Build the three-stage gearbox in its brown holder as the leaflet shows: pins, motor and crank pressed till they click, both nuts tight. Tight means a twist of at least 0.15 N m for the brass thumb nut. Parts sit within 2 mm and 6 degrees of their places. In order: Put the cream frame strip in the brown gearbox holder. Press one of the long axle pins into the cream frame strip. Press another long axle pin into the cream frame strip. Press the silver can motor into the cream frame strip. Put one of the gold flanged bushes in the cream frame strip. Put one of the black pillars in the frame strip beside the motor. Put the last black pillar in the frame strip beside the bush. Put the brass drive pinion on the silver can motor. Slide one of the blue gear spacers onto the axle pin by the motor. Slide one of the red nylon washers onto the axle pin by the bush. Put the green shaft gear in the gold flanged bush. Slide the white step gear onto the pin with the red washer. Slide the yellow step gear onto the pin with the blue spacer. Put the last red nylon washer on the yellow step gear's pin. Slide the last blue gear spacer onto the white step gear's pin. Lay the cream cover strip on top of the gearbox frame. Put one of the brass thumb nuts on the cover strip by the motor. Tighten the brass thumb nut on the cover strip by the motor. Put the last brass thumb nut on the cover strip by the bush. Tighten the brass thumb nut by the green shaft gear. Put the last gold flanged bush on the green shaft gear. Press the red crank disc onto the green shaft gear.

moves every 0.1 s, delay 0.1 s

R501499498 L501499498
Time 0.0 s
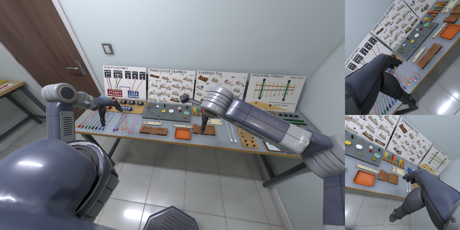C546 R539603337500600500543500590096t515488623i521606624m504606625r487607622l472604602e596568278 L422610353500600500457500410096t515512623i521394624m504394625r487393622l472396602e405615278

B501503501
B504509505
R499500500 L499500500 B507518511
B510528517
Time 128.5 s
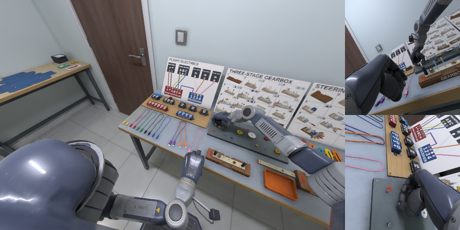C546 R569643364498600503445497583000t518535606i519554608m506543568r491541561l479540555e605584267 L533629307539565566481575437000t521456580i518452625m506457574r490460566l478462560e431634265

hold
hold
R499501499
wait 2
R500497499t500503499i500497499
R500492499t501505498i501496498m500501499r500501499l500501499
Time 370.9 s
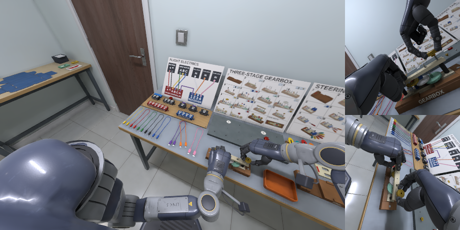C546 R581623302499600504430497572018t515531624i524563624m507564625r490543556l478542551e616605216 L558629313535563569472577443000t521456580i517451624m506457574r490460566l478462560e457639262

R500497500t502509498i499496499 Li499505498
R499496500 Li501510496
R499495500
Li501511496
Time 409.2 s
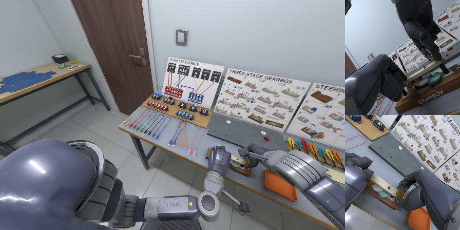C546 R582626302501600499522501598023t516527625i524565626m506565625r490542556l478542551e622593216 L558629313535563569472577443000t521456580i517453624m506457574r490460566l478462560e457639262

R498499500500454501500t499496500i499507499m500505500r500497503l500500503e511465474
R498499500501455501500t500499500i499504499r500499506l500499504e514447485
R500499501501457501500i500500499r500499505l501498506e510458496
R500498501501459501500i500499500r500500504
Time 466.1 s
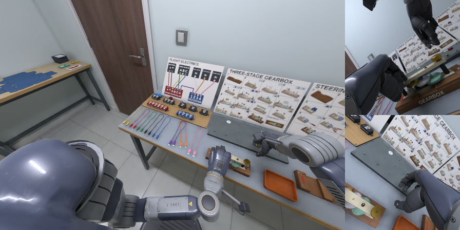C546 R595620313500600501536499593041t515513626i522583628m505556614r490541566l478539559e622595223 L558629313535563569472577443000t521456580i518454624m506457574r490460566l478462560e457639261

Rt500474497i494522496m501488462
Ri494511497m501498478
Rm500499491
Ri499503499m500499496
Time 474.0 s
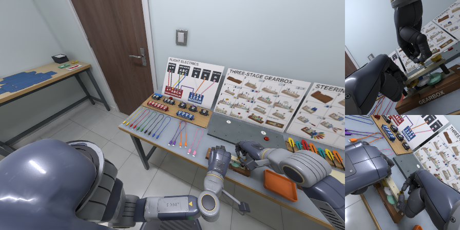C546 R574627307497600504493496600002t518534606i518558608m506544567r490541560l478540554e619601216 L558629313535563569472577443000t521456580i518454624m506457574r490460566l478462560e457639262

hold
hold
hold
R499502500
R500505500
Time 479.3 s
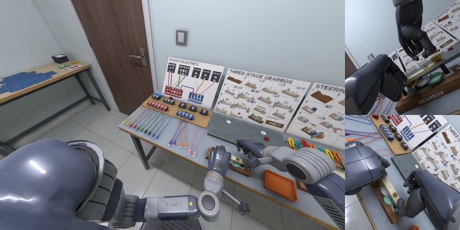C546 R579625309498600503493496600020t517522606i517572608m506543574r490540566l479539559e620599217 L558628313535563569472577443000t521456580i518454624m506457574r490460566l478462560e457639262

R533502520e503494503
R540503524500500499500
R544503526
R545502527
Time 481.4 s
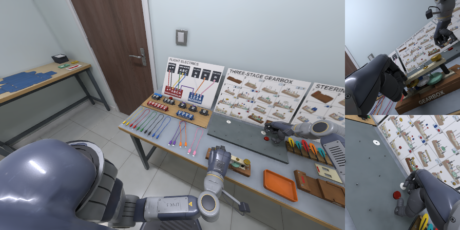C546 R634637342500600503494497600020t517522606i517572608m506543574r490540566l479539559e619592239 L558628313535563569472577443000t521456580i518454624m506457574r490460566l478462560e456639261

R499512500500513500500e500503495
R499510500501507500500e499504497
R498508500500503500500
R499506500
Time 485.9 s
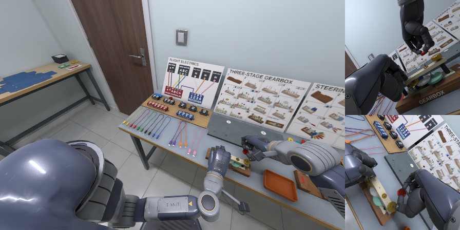C546 R579624309500600503494497600010t518529607i518563608m506545563r490543556l478542551e622595218 L558629313535563569472577443000t521456580i519453624m506457574r490460566l478462560e457639262

R483506491 Li501513494
R491506496 Li501513494
R496503498500500500500 Li502511494
R498500499 Li502511495
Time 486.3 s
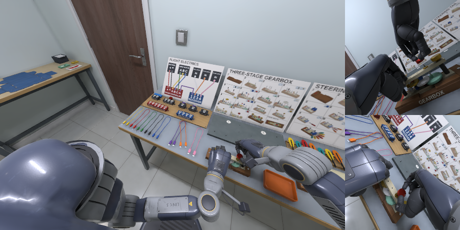C546 R574626307500600503493497600010t518529607i518563608m506545563r490543556l478542551e621597218 L558629313535563569472577443000t521456580i518454624m506457574r490460566l478462560e457639262

Li503512494
Li503513494
R499502500 Li503514494
R499505499
R499506499 Li503513494
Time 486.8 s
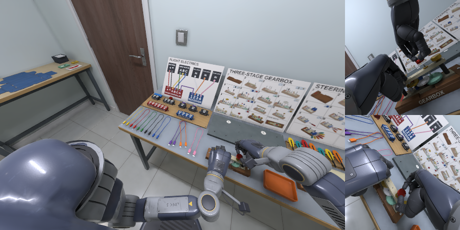C546 R574626307499600503493497600010t518529607i518563608m506545563r490543556l478542551e620598218 L558629313535563569472577443000t521456580i517454624m506457574r490460566l478462560e457639262

R500504499 Li502511494
R500502500 Li502511495
R499501500 Li502510495
R499501500 Li502512494
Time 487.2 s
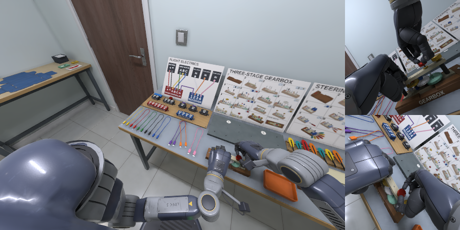C546 R574628307500600503493497600010t518529607i518563608m506545563r490543556l478542551e620598217 L558629313535563569472577443000t521456580i519454624m506457574r490460566l478462560e457639262

Rt498503498 Li502512494
Li503513494
hold
Li503513494
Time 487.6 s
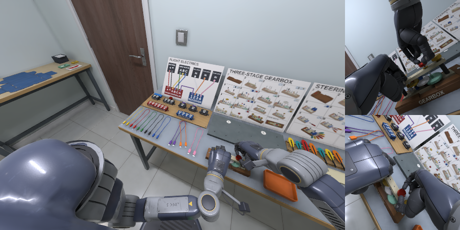C546 R574628307499600503493497600010t517529607i518563608m506545563r490543556l478542551e620599217 L558629313535563569472577443000t521456580i517454624m506457574r490460566l478462560e457639262

hold
R499501500t500506496i502490496r500500501l500500501
R499502500t501510494i503486493
R499503500t501511494
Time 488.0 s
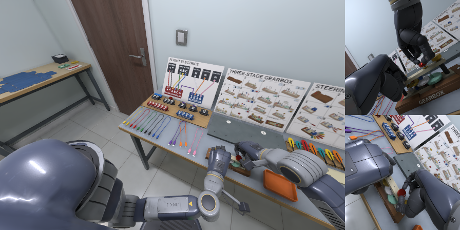C546 R574629307499600503493497600010t517529607i518563609m506545563r490543556l478542551e620599217 L558629313535563569472577443000t521456580i517454624m506457574r490460566l478462560e457639262

R499504500t501512494i502485493r500500499
R499505499
R499506499l500500499
R499508500 Li503514494
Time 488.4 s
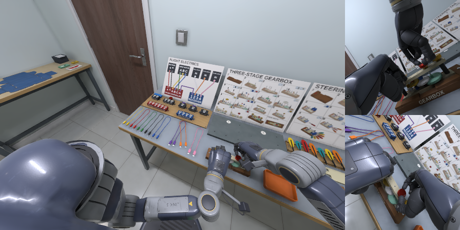C545 R574629307499600504493496600010t517529607i518563609m506545563r490543556l478542551e620600217 L558629313535563569472577443000t521456580i517454624m506457574r490460566l478462560e457640262

R499509500
R499509500 Li503512494
R499509500
Li502511495
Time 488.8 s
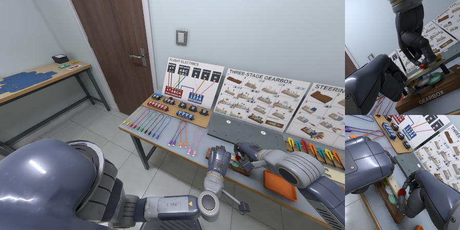C545 R574630307500600504493496600010t517529606i518563609m506545563r490543556l478542551e619600217 L558629313535563569472577443000t521456580i518454624m506457574r490460566l478462560e457640262

Li503512494
hold
R498504500 Li502510495
R498501500 Li502510495
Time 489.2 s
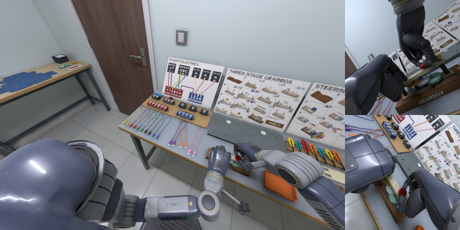C545 R574630307500600504493496600010t517530606i518563609m506545563r490543556l478542551e619600216 L558629313535563569472577443000t521456580i517454624m506457574r490460566l478462560e457640262

R498499500 Li502509496
hold
Li501509496
Li501511495
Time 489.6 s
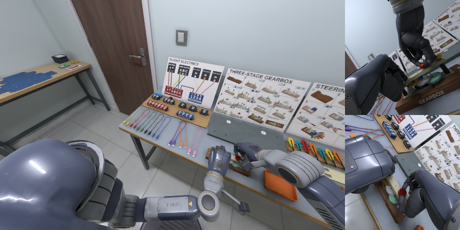C546 R574630307500600503493497600009t516530606i518563609m506545563r490543556l478542551e619600217 L558629313535563569472577443000t521456580i519453624m506457574r490460566l478462560e457639262

Li502513494
Rt501509496i502489495 Li503514494
Rt500503499i500497499 Li503514494
Rt500499500i500501500
R499500500t500497500i500502500 Li502511495
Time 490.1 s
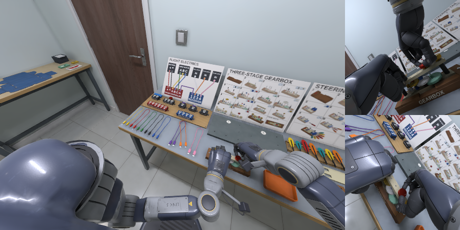C546 R574630307499600503493497600010t516530607i517563609m506545563r490543556l478542551e619600217 L558629313535563569472577443000t521456580i518454624m506457574r490460566l478462560e457639262

Rt500496500i500503500
Rt500495501i500505499m500500501
Rt500496500i499505499m500499505r500498503l500499501 Li501510495
Rt501500500i500503499m500498507r500498506l501498505
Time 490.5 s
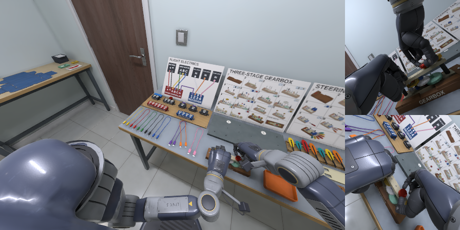C546 R574630307499600503493497600017t516525607i517568609m506545564r490542556l478542551e619600217 L558629313535563569472577443000t521456580i519454624m506457574r490460566l478462560e457639262

Rt501501499i500500499m500498508r500499505l501499504
Rm500500506r500500503l501499506 Li501512494
Rm500500504r500500502 Li501510495
Rr500500502l500499504 Li501511495
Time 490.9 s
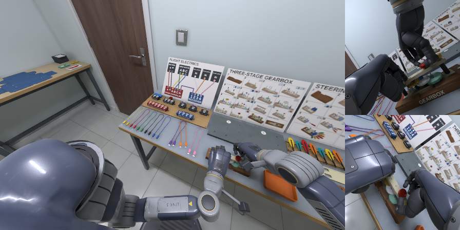C546 R574630307499600503493497600016t517525606i517569608m506543572r490541561l479540556e619600217 L558629313535563569472577443000t521456580i518454624m506457574r490460566l478462560e457639262

Rl500500502
R499498500t499495500i499505500r500500502 L500507499i500513494
R500495499t498488505i498514506r500500502l500500501 L500503500i500512494
R500491498t498484512i498520516 L499499501
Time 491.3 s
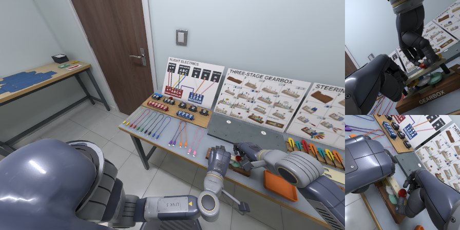C546 R574630307499600503493497600019t517523606i517571608m506543574r490541564l478539559e619600217 L558629313535563569472577443000t521456580i517454624m506457574r490460566l478462560e457639262

R500486497t499485516r500500502 L498496500
R500483495500501500500e505489501 L497493497i502508496
R501482492500504500500 L494490491
R502481489499508500500t500499501 L491489486499500499500i499499501
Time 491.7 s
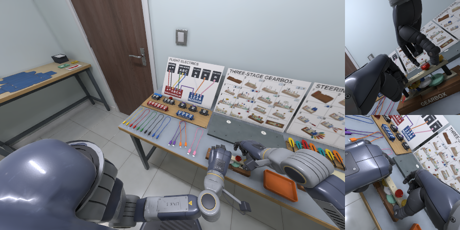C546 R575624305500600503494497600046t515506623i515590624m506543574r490541566l478539560e621596216 L557626312534564569471577442000t521456580i519464619m506457574r490460566l478462560e457639261

R504479485499511500500t500499500 L486493484499499498500i498492504
R505476482499512499500 L482498485499499497500i498491504
R506474479498514499500 L482500486499499497500i499493503
R505473479498514500500e508481501 L483501488499499498500i499496502
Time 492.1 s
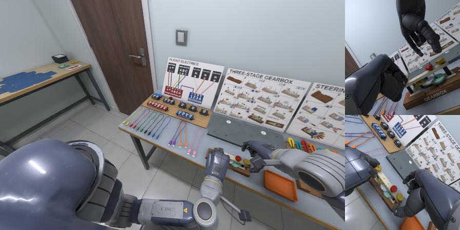C546 R577614298500600502511498599047t515505623i515589624m506543574r490541566l478539560e623591216 L551624305536564568474577441000t521456580i518456623m506457574r490460566l478462560e451639262

R504477482499512500500 L483502491499500498500
R503483486499509500500 L483503494499500498500i500499501
R501491493499505500500 L483504499499499498500
L482505502499499498500
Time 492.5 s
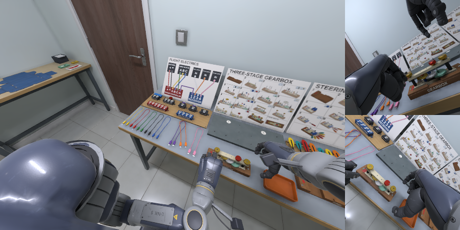C546 R579605291500600501527499596047t515505623i515589624m506543574r490541566l478539560e625586217 L545625302537564567477576440000t521456580i517453624m506457574r490460566l478462560e444638263

L481506506498499498500
L481507508498499498500
L481507509499499498500
L484506509
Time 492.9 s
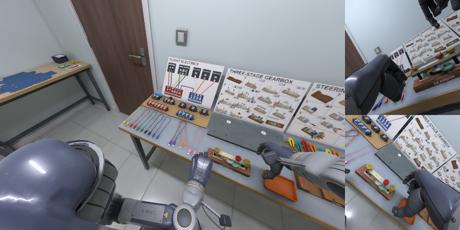C546 R579605291500600500528500596047t515505623i515589624m506543574r490541566l478539560e625585217 L537628305538565566480576438000t521456580i518452624m506457574r490460566l478462560e435636264

L490503505500500499500
L496501501
hold
hold
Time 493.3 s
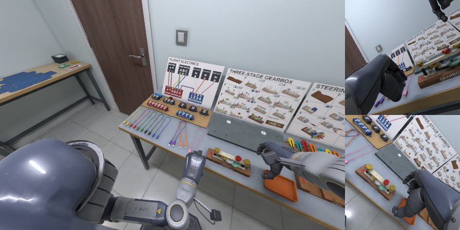C546 R579605291500600500528500596047t515505623i515589624m506543574r490541566l478539560e625585217 L534629307539564566481576437000t521456580i518452624m506457574r490460566l478462560e431635263

hold
hold
hold
hold
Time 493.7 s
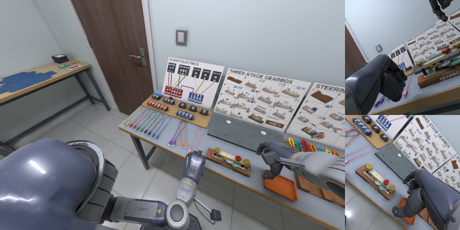C546 R579605291500600500528500596047t515505623i515589624m506543574r490541566l478539560e625585217 L534629307539564566481576437000t521456580i518452624m506457574r490460566l478462560e431635263

hold
hold
hold
hold
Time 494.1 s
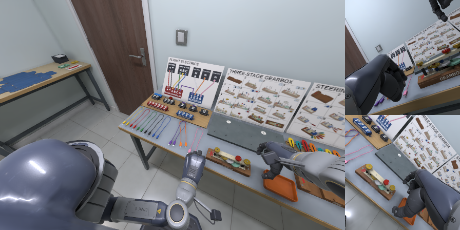C546 R579605291500600500528500596047t515505623i515589624m506543574r490541566l478539560e625585217 L534629307539564566481576437000t521456580i518452624m506457574r490460566l478462560e431635263

done
